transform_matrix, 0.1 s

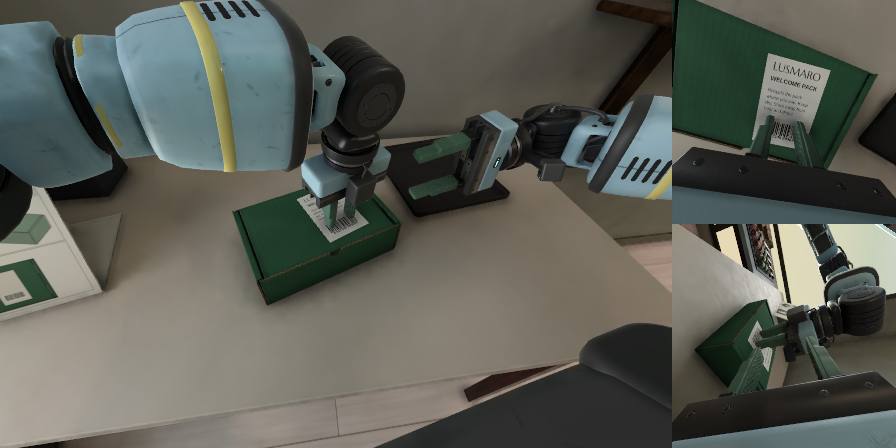R 493 -233 157, -1 99 -14, -1 14 99, 60. L 517 -116 84, 13 4 -99, 28 -96 0, 28. Base. Head -17 48. Camera 235 -23 392, 64 -20 -74, -29 -96 0
right matrix: -1.000 -0.009 -0.006 0.493 -0.007 0.139 0.990 -0.233 -0.008 0.990 -0.139 0.157; gripper: 0.060
left matrix: 0.950 0.283 0.132 0.517 0.281 -0.959 0.036 -0.116 0.137 0.003 -0.991 0.084; gripper: 0.028
base: 0.000 0.000 0.000
head: -0.298 0.839

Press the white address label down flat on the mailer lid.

right matrix: -1.000 -0.011 -0.005 0.493 -0.007 0.138 0.990 -0.233 -0.011 0.990 -0.138 0.158
left matrix: 0.957 0.258 0.133 0.517 0.256 -0.966 0.033 -0.114 0.137 0.003 -0.991 0.082
head: -0.299 0.837
